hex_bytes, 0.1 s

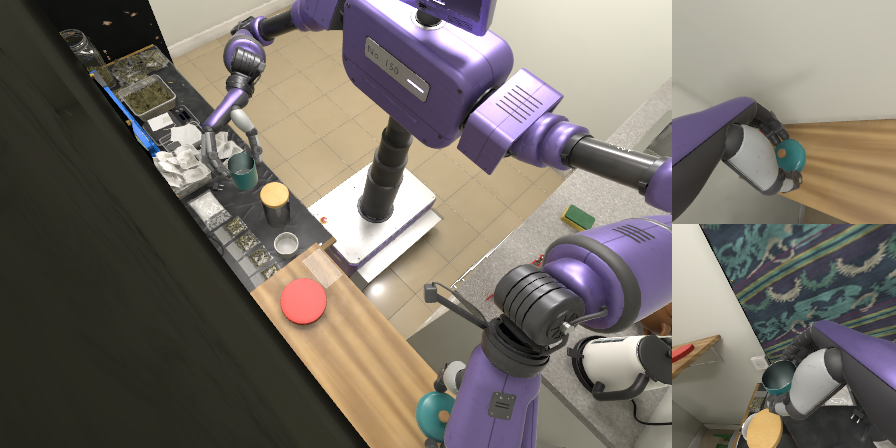R -243 989 695, 39 58 -72, -85 -7 -52, 78, tips 26 29 218, 36 134 219, 7 133 219, -22 127 213, -48 131 192. L 251 777 -17, -1 100 0, 20 0 98, 81, tips 26 -28 218, 37 -136 219, 7 -136 219, -22 -129 213, -48 -133 191. Camera 1290, 6 89 45, 100 -6 0

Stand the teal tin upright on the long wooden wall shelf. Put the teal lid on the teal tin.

9298258188148007F0A018008008008008008008008008008008008008008008008008008008008008009A8800800800800800800800800800800800800800800800
